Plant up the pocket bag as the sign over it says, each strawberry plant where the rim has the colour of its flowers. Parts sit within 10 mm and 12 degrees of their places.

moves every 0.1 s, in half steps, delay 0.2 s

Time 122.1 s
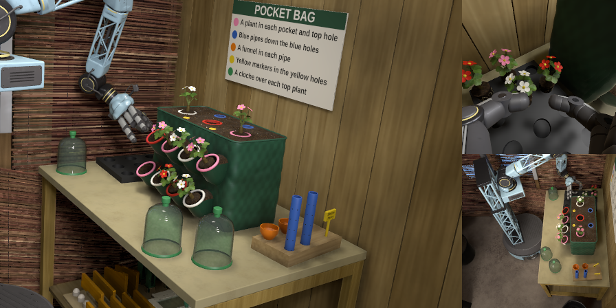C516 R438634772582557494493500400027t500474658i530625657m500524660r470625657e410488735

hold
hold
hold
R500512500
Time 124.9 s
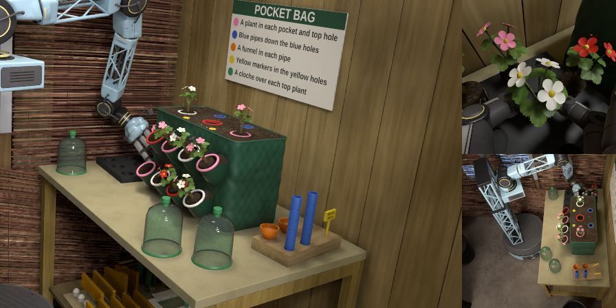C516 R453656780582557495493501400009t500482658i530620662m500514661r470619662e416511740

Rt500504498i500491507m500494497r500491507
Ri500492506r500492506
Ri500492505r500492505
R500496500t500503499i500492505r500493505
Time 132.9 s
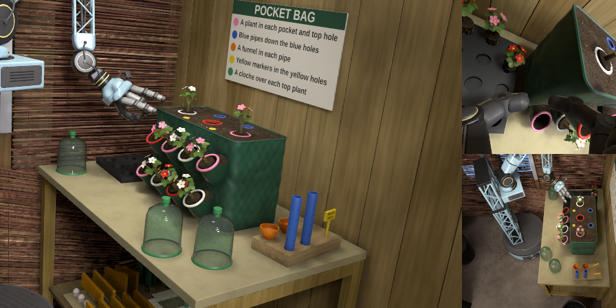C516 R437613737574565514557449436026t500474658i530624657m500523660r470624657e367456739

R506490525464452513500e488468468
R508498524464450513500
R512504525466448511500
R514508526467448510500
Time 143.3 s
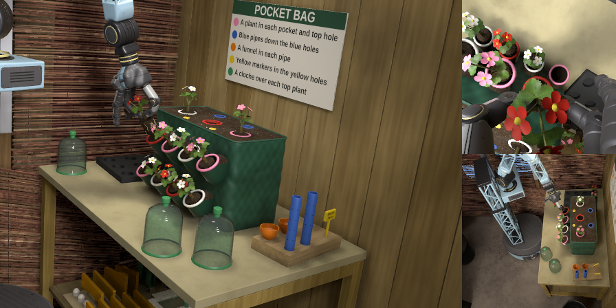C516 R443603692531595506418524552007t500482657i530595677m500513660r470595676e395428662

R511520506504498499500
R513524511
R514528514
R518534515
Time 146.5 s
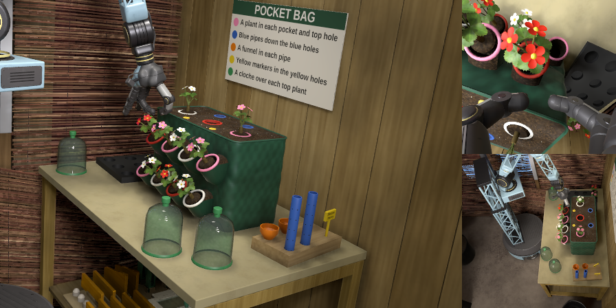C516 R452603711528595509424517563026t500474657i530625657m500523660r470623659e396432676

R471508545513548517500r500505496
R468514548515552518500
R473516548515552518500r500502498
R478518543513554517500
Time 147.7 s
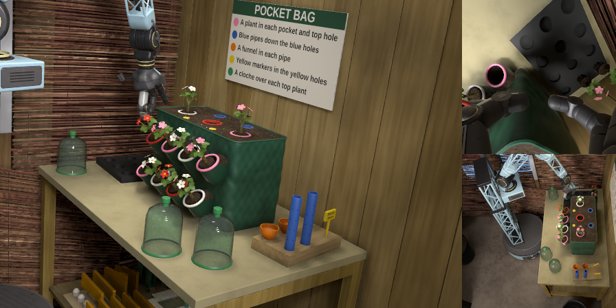C516 R442612738510598516518482597026t500474657i530625657m500523660r470625657e407441680

R512524549516552510500
R512524551516552510500
R512524549518552510500
R512522549520552509500
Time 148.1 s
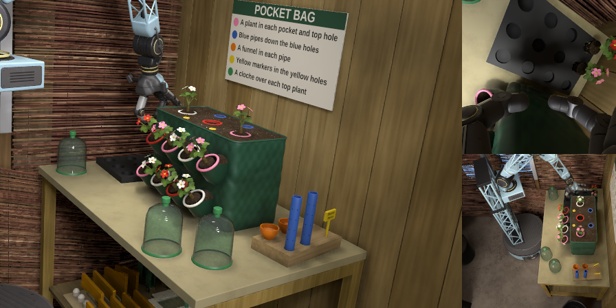C516 R444617748509597522554476580026t500474657i530625657m500523660r470625657e411446687

R512524549520552509500
R512524551522550510500
R512524549524550511500
R515524548526550509500
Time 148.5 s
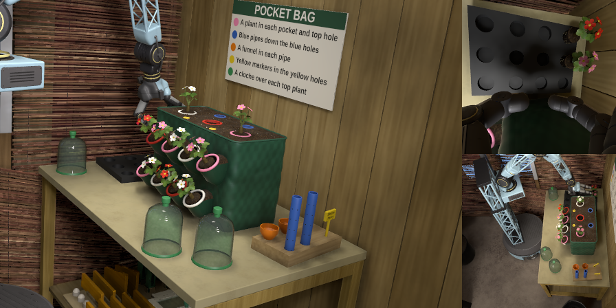C516 R447622758512594531581473551026t500474657i530625657m500523660r470625657e414451693

R513524547526550511500
R512524549528548512500e533542507
R512524549530546511500e540546499
R513526547532544511500e550556490
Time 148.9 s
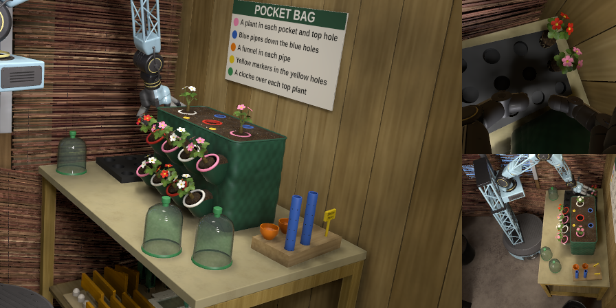C516 R450627769518589541596474514026t500474657i530625657m500523660r470625657e419459696

R516526546533544514500e559564476
R517524542535544514500e567572466
R516524538533538514500
R517520529530532512500
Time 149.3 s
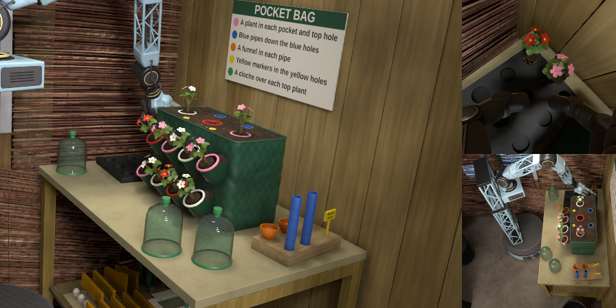C516 R453632779526581553596484478026t500474657i530625657m500523660r470625657e428469695

R518516521524524511500
R513510511519516507500
R509506503511508504500
hold
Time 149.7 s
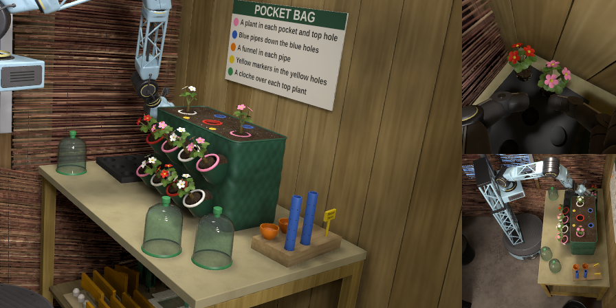C516 R457636784531574560590496457026t500474657i530625657m500523660r470625657e439483688

hold
hold
hold
R498512499
R498528499
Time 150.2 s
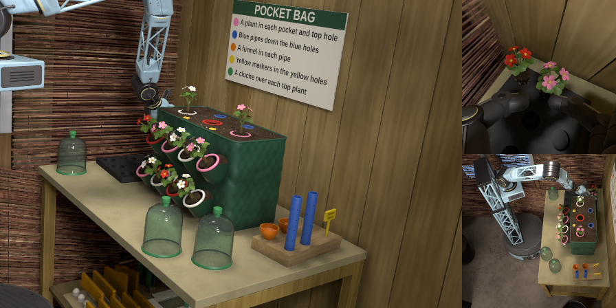C516 R458636784532571563589500454026t500474657i530625657m500523660r470625657e442487685

R500552500
R504566501
R513570505
R526560509
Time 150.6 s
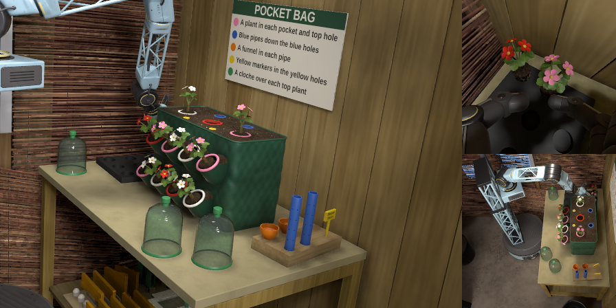C516 R458642784532571562589500454026t500474657i530625657m500523660r470625657e444492685

R540542518
R548526525t500502500m500498500
R543514530t500501500m500498499r500499501
R531508528t500503499i500496503m500495498r500494505
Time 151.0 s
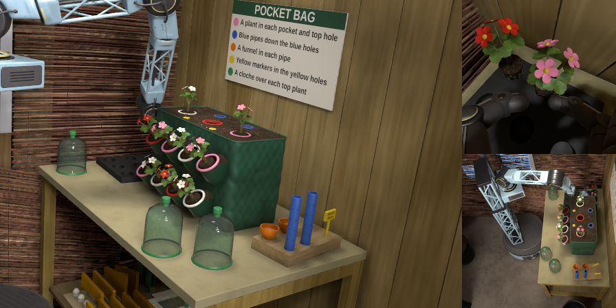C516 R464655787532571563589500454026t500474657i530625657m500523660r470625657e448504687

R519502524t500502500i500500499m500497500r500500499
R514500520t500500501i500501499m500500501r500501499
R507500511t500502500i500500501m500498500r500500501
Rt500502500i500501499m500499500r500502499
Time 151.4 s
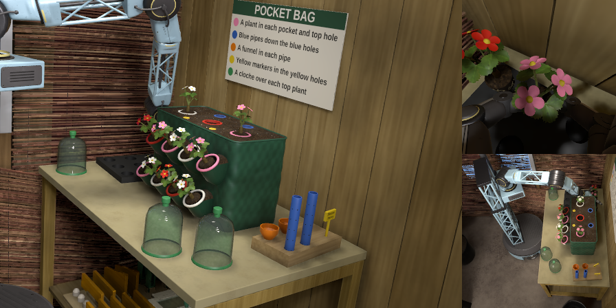C516 R470656793532571563589500454020t500476657i530623658m500520659r470622659e448508689

Rt500501500
Rt500502499i500499501m500496498r500498502
Rt500503500i500504496m500498500r500501499
Rt500505500m500496501
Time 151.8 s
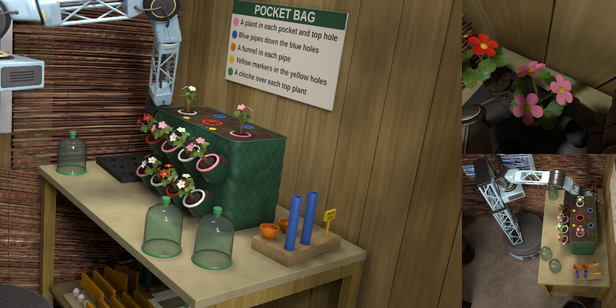C516 R471656793532571563589500454018t500477658i530620661m500519660r470624658e448508690

Ri500504496m500497501
Rt500504501m500496501
Rt500504500m500495500
Rt500500499m500499499
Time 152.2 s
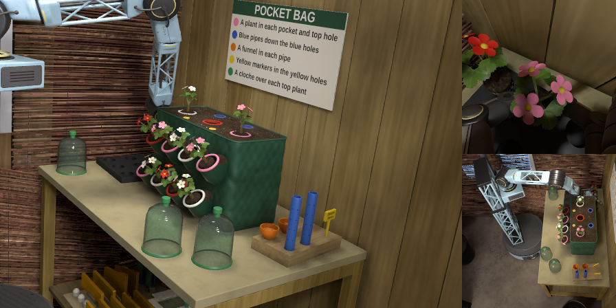C516 R471656793532571563589500454010t500481658i530620661m500515660r470625657e448508690

Rt500501498i500502498m500496497r500497502
Rt500502498i500497502m500495496r500493506
Ri500494505m500495497r500493506
Rt500503499i500494505m500495498r500492506
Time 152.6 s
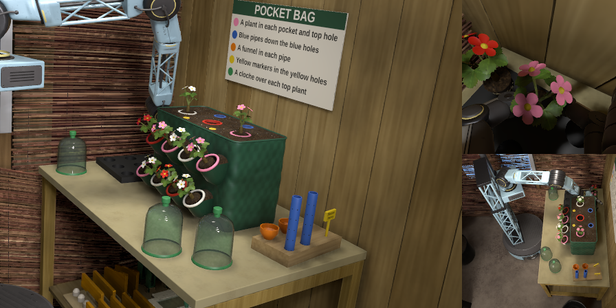C516 R471656793532571563589500454008t500482657i530619662m500513660r470623659e448508690

Ri500496503r500492506
Ri500496503r500492506
Rt500503499m500495498r500492505
Rr500492505
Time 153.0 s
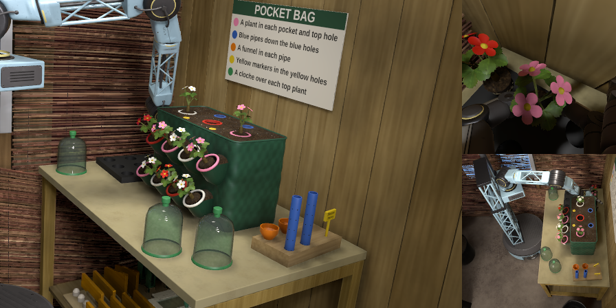C516 R471656794532571563589500454007t500482657i530611668m500513659r470613666e448508690

R500490500i500498501r500492505
R500476500r500492505
R495458496500502500500
R487448489497506501500t500504499i500497502r500497501
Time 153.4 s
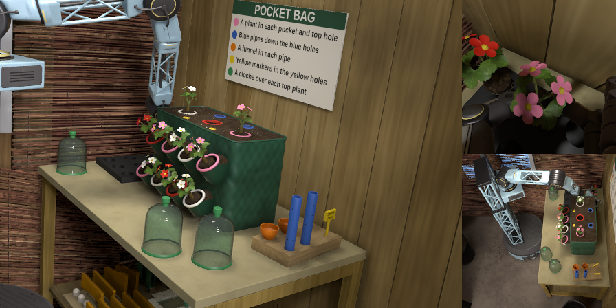C516 R471655794532571563589500454007t500482657i530608670m500513660r470604672e448508690

R464448481493512502500
R437454474487520502500i500497502m500494498r500499500
R417462465482530502500i500499500r500497501
R412470454478536501500t500503498m500494497r500496502
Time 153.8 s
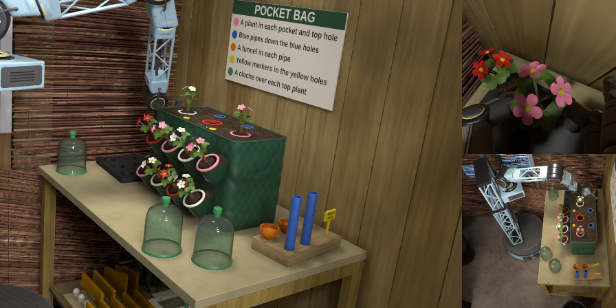C516 R468647791534572560587500450007t500483658i530606672m500513660r470599675e444497692

R414478444480540497500i500499500
R416482439481540493500i500496502
R416484432486540491500
R418486431492540487500i500495502
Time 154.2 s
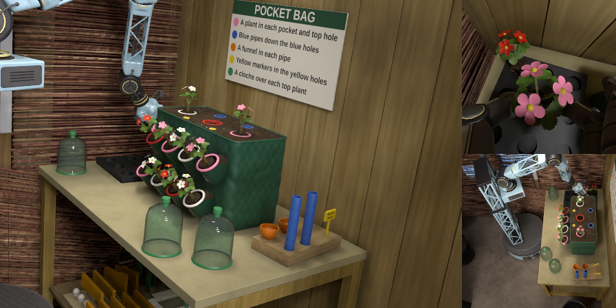C516 R449640781547579539571493430007t500483658i530603672m500513660r470595676e426479710

R422490426500540483500
R429490424505540479500i500496501
R444490417512538477500i500496501
R464492409519536477500
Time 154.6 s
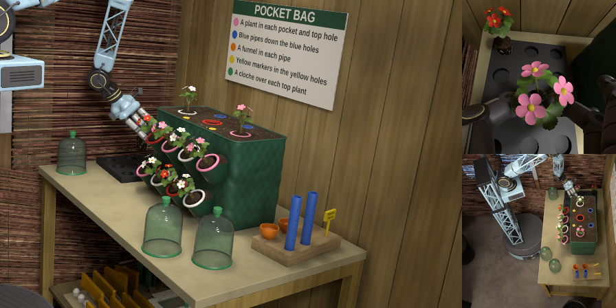C516 R433637766563575523549485414007t500483658i530598675m500513660r470595677e414475723

R483494405525534477500
R497494401527530478500
R502492403529528476500
R507492403531528477500
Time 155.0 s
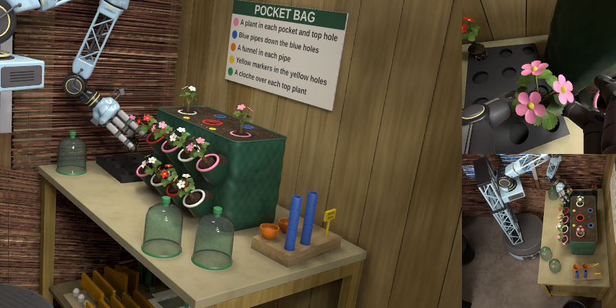C516 R427635748578561515524493403007t500483658i530594676m500513660r470595677e412482730

R511496402535528478500
R513496403536526481500
R515500403536524481500e530582504
R517502404538524482500e498574531
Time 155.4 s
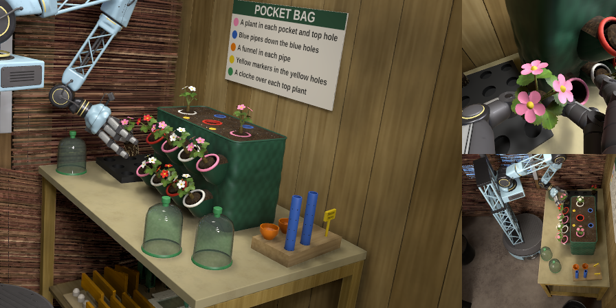C516 R428633728588547512506513401007t500483658i530594676m500513660r470595677e418495731

R523506411533520484500e472562550
R528510421527516488500e472552543
R529512436518512491500e497546516
R527512454e515530495
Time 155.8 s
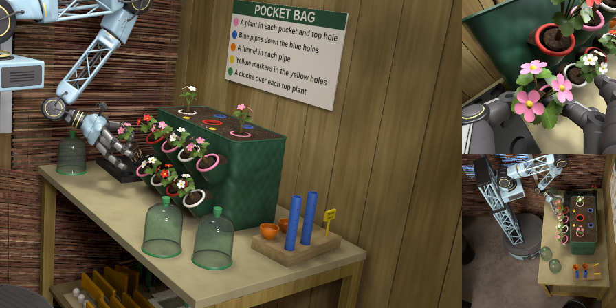C516 R432633710594534509495537407007t500483658i530594676m500513660r470595677e419509736

R518508472503504499500e514514490
Re506506494
hold
R500500500
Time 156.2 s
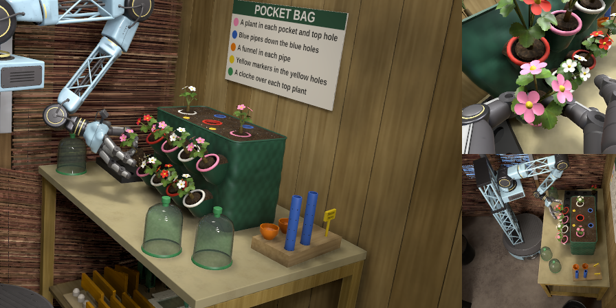C516 R437635701595531507492543410007t500483658i530594676m500513660r470595677e420516737

hold
R502504501498502499500
R504510506496502499500
R507516509496502499500
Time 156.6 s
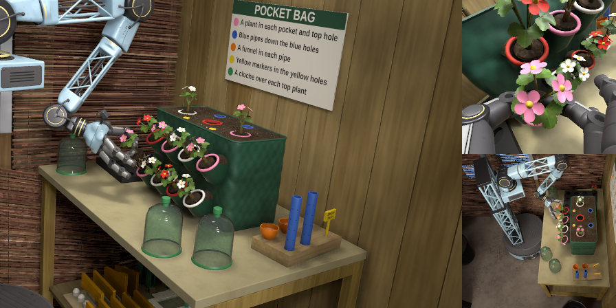C516 R437635701595531506492543410007t500483658i530594676m500513660r470595677e420516736

R509522510
R513526511
R517532512
R520536516
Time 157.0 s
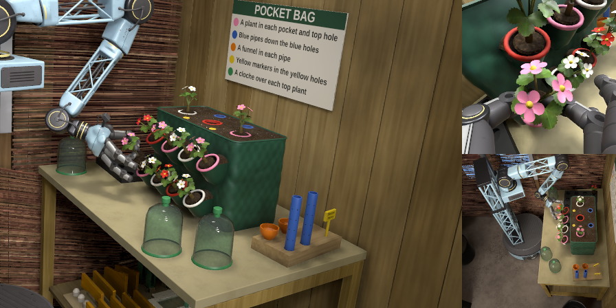C516 R439639703595531504491541409007t500483658i530594676m500513660r470595677e420518737

R523542519
R521540518500500500500t500501499m500497498
R517530512t500501500m500499500
R510516508t500499500m500501500
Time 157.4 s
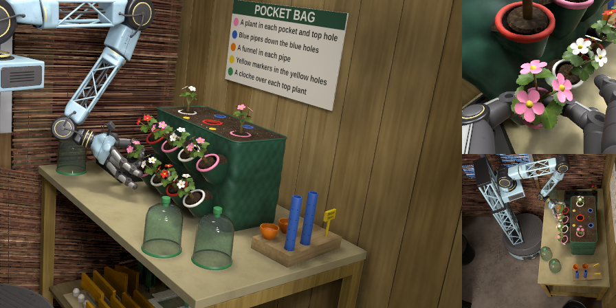C516 R443646706595530504491541409007t500483658i530594676m500513660r470595677e421523737

R503508503
Rt500499500m500501500
Rt500498500i500502499m500501500r500502499
Rt500494500i500506498m500506499r500505497
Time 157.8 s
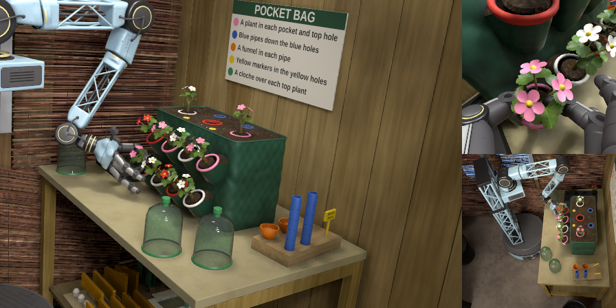C516 R445650708595530504491541409009t500482658i530594676m500514660r470595677e421526737

Rt500491500i500517491m500511499r500517491
Rt500494500i500520489m500508500r500519489
Rt500497500i500519488r500517489
Ri500513490r500511491
